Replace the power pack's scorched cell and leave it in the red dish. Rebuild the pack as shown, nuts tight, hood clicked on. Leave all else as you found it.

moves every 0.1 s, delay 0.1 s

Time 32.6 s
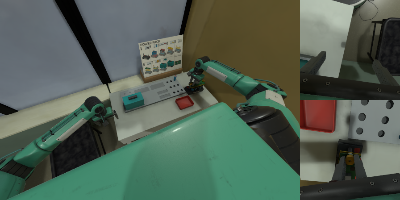C557 R591663401500600500423500564020e631590318 L430665318500600499408500460110e369615248

R499499498500443500500e501492504
R500499498500444500500
R500499498500444499500
R500499498500443499500
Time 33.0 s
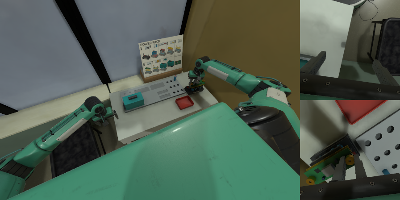C557 R591662401500600500401500485020e632587319 L430665318500600499408500460110e370615248

R500499498500443499500
R500499498500443499500
R500499498500444499500
R500499498500444499500
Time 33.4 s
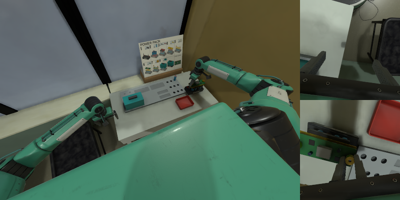C557 R591662401499600500446500416020e632585320 L430665318500600499408500460110e369615248

R500499498500443499500
R500499499500443499500
R500499499501444499500
R500499499501444499500
